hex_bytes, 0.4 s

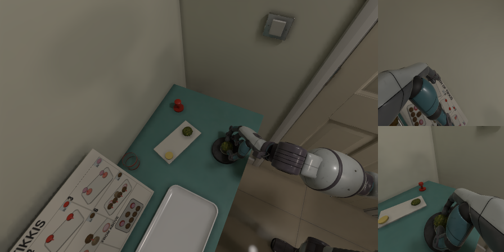R 127 726 332, -61 79 0, -1 0 100, 22, tips 24 29 134, 25 86 136, 8 56 78. L -200 516 -260, -18 -11 98, 97 14 19, 119, tips 21 13 152, 30 -130 154, 6 -130 154. Base. Camera 767, -4 86 51, 100 4 0

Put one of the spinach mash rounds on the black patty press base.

7EC7FD8177EF80F815F1D800800800800800800800800800800800800800800800000800800800800800800800800800800800800
